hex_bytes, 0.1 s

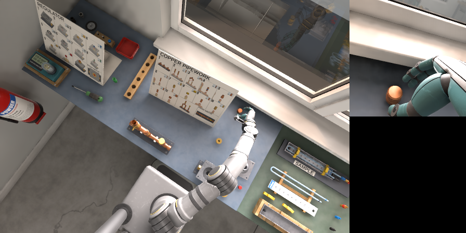R 390 1131 247, -27 89 36, 80 0 60, 43, tips 13 12 105, 18 67 105, 3 67 105. Base. Camera 1176, 2 98 19, 100 -2 0

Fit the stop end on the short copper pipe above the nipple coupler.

7FF81E85F8008008007CF7FF8148008017EE8008007EC800800800800
